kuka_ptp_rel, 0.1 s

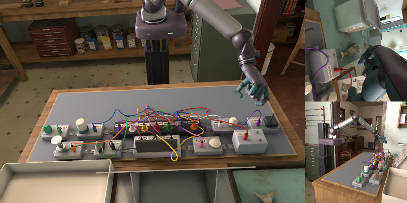R joints -17 61 34 67 86 -39 -133, 694 349 1103, 36 -34 -87, 78 62 8, 34, tips 15 13 109, 15 80 110, 7 44 72, -10 41 62, -21 39 57. Torso joints 862. Base. Camera 1318 32 1708, -73 -5 -68, 0 100 -6

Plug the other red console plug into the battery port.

PTP_REL {A1 -0.04, A2 -3.76, A3 -0.10, A4 6.23, A5 -2.82, A6 -0.72, A7 5.64}
GRIP(29.0)
SET_thumb({thumb_x 1.9, thumb_y 5.6, thumb_z -3.3})
SET_index({index_x 1.1, index_y -5.2, index_z -3.0})
SET_ring({ring_x 0.1, ring_y -0.4, ring_z 3.2})
SET_little({little_x -0.3, little_y -0.3, little_z 2.2})
